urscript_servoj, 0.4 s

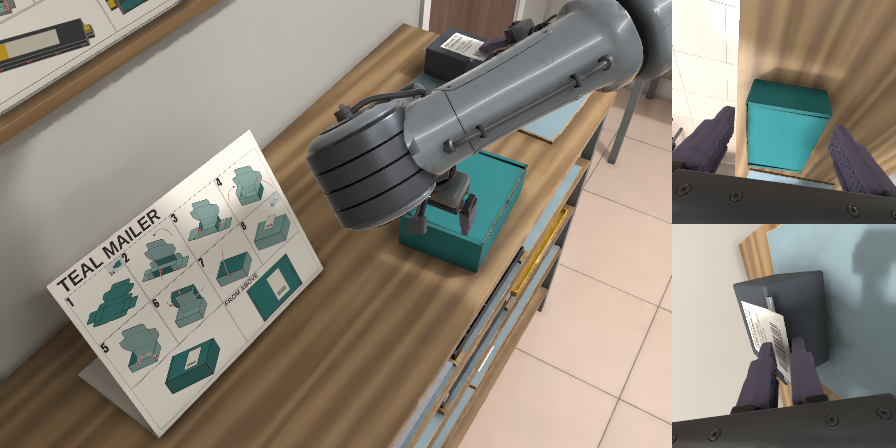R joints 40 55 -118 70 43 -20 5, 477 -467 942, 85 -2 -53, -53 2 -85, 17. L joints 64 59 -109 123 -41 -21 51, 288 173 1050, 2 -35 -94, 100 5 0, 94. Torso joints 699. Base. Camera -25 941 1872, 38 -58 -72, -84 -55 -1
servoj([0.6948, 0.9684, -2.0609, 1.2188, 0.7483, -0.3476, 0.0880]) # right
rq_move(208) # right
servoj([1.1192, 1.0292, -1.9089, 2.1452, -0.7118, -0.3729, 0.8978]) # left
rq_move(0) # left
set_torso([0.699])
set_base([0.000, 0.000, 0.0000])

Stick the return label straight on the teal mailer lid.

servoj([0.6945, 0.9719, -2.0622, 1.2260, 0.7513, -0.3499, 0.0844]) # right
rq_move(255) # right
servoj([1.1191, 1.0321, -1.9093, 2.1471, -0.7114, -0.3716, 0.8968]) # left
